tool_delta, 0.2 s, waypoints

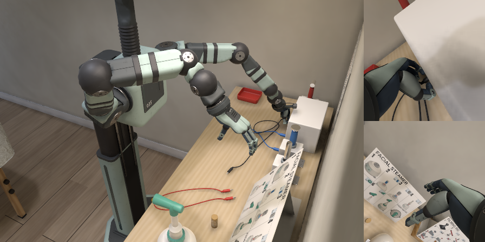R 128 622 698, 0 100 0, 88 0 -47, 81, tips 13 -10 103, 18 89 104, 3 90 105, -11 90 102. L 487 1040 1305, 21 93 -29, -46 -17 -87, 16, tips 14 -19 91, 14 -57 92, 6 -37 56, -9 -36 50. Base. Camera 1073, -2 61 79, 100 4 0

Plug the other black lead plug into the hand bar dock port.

R500500500500500500500 L500500500499500501498t500497500i499499500m499500505r500501503 B500500499
